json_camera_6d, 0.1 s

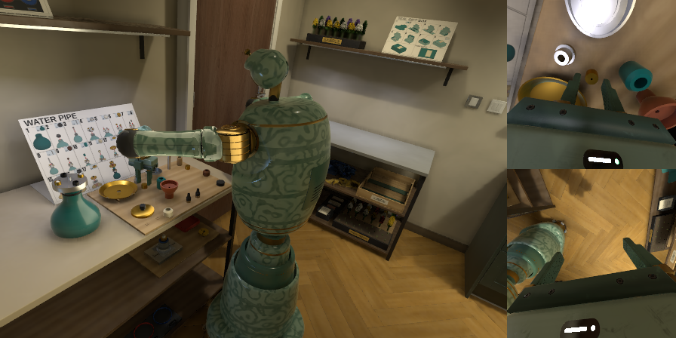R 254 -178 1655, -13 89 44, 54 -31 78, 110. L -480 52 1272, -13 89 44, 97 22 -14, 39. Base. Camera 716, 13 -89 -44
{"right": {"position": [0.254, -0.178, 1.655], "rotation": [-0.832, -0.339, 0.440, 0.540, -0.311, 0.782], "gripper": 0.110}, "left": {"position": [-0.480, 0.052, 1.272], "rotation": [0.223, -0.406, 0.886, 0.966, 0.216, -0.144], "gripper": 0.039}, "base": [0.000, 0.000, 0.000]}

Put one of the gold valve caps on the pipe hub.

{"right": {"position": [0.254, -0.178, 1.654], "rotation": [-0.832, -0.340, 0.439, 0.540, -0.311, 0.782], "gripper": 0.110}, "left": {"position": [-0.481, 0.056, 1.274], "rotation": [0.223, -0.406, 0.886, 0.966, 0.216, -0.144], "gripper": 0.039}, "base": [0.000, 0.000, 0.000]}
